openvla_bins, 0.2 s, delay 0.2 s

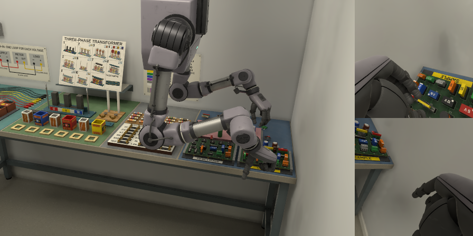R 290 198 1226, -3 91 42, 92 -14 37, 72, tips 15 -12 123, 26 105 125, 5 44 75, -11 40 66, -27 38 59. L 378 22 1608, -3 91 41, -68 -32 66, 18, tips 15 -30 124, 22 -63 125, 5 -63 125, -11 -40 66, -27 -38 59. Base. Camera 844, 3 -91 -42

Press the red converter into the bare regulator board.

128 128 128 128 128 128 190 128 128 128 128 128 128 128 128 128 128 128 128 128 128 128 128 128 128 128 128 128 47 128 128 128 128 128 128 128 128 128 128 128 128 128 128 128 103 149 149
